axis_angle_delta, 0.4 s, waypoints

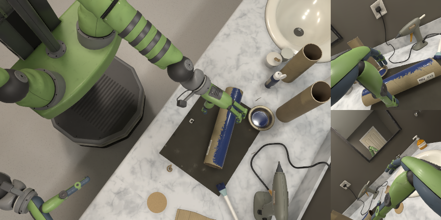R 568 -353 259, 63 75 -22, 78 -63 7, 118, tips 15 -28 141, 23 110 144, 6 110 144. L 722 109 121, 32 0 -95, -91 -26 -31, 101, tips 15 18 143, 23 -98 144, 6 -99 144. Camera 702 -199 994, -16 23 -96, 82 58 0

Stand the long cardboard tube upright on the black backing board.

right position: 0.0 0.0 0.0; rotation: -0.46 -0.61 0.65 0.1
left position: 0.7 -0.8 -0.5; rotation: 0.91 0.26 0.33 2.3; gripper: 10.0; thumb: 0.0 -0.1 0.0; index: 0.0 -0.1 0.0; middle: 0.0 0.1 0.0
